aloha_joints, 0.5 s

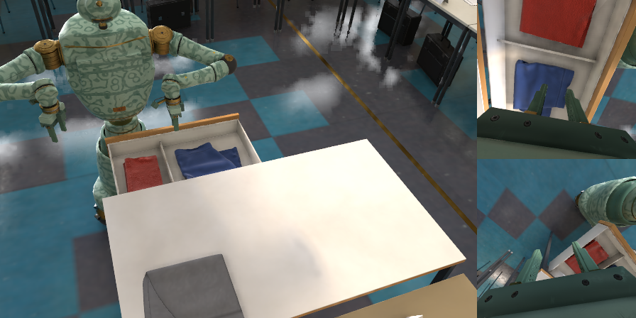R joints 95 61 -76 127 135 -123 -132, 404 -252 993, 2 0 -100, -87 50 -2, 60. L joints 74 61 -79 140 102 -110 22, 359 223 887, 13 -1 -99, -99 1 -13, 36. Torso joints 283. Base. Camera 1845 -30 2150, -67 25 -70, 32 95 4
[1.299, 1.062, -1.376, 2.445, 1.780, -1.915, 0.390, 0.33, 1.649, 1.058, -1.324, 2.210, 2.361, -2.140, -2.300, 0.55, 0.283, 0.000, 0.000, 0.000]

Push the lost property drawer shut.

[1.256, 1.216, -1.315, 2.418, 1.728, -1.807, 0.177, 0.33, 1.649, 1.058, -1.324, 2.210, 2.360, -2.141, -2.300, 0.55, 0.283, 0.000, 0.000, 0.000]
